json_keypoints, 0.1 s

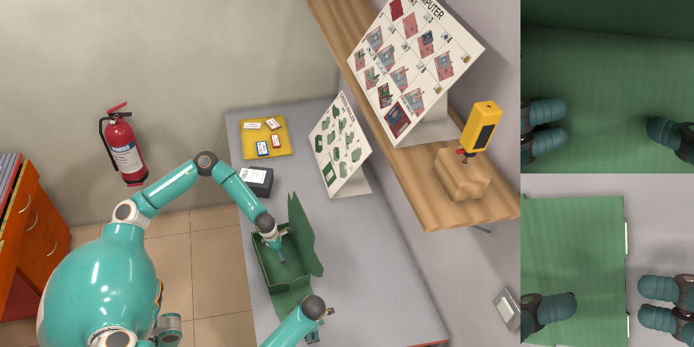R 644 -138 25, -4 21 -98, 15 -97 -21, 40, tips 0 -29 130, 12 28 130, -12 28 130. L 603 167 10, 21 8 -98, 20 -98 -3, 55, tips 0 36 134, 12 -36 136, -12 -36 136. Base. Camera 489 -701 1404, 5 68 -73, 99 -13 -5
{"right": {"points": [648.7, -163.3, 142.1, 640.0, -109.3, 31.1, 648.9, -167.6, 18.4], "thumb": [0.0, -29.3, 129.8], "index": [11.5, 28.0, 130.2], "middle": [-11.5, 28.3, 130.2]}, "left": {"points": [578.4, 157.5, 127.5, 611.0, 129.8, 9.2, 595.7, 203.5, 11.7], "thumb": [0.0, 36.4, 134.1], "index": [11.5, -36.0, 136.0], "middle": [-11.5, -36.0, 135.6]}, "base": [0.0, 0.0, 0.000]}

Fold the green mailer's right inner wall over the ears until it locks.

{"right": {"points": [650.4, -160.6, 127.1, 641.4, -106.2, 16.2, 650.3, -165.1, 3.3], "thumb": [0.0, -29.2, 129.9], "index": [11.5, 28.0, 130.1], "middle": [-11.5, 28.4, 130.2]}, "left": {"points": [578.1, 162.6, 115.1, 611.2, 131.0, -2.6, 595.2, 208.1, -1.4], "thumb": [0.0, 38.4, 134.6], "index": [11.5, -37.1, 135.1], "middle": [-11.5, -37.9, 140.5]}}
